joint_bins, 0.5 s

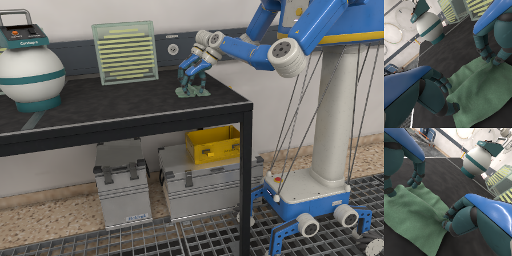R joints 7 36 -18 115 25 -70 33, 520 -219 851, -1 13 -99, 100 1 -1, 0, tips 15 44 122, 20 57 124, 4 54 123. L joints 41 16 -59 96 10 -80 72, 527 -82 853, 1 -11 -99, -100 5 -1, 40, tips 15 -19 124, 21 -74 125, 4 -75 126. Torso joints 660. Base. Camera 818 1095 1172, -21 -90 -37, -97 25 -6

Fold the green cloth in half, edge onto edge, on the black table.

128 128 128 128 128 128 128 0 128 128 128 128 128 128 128 128 128 128 127 129 124 128 134 128 62 129 119 127 128 135 127 128 133 128 128 128 128 128
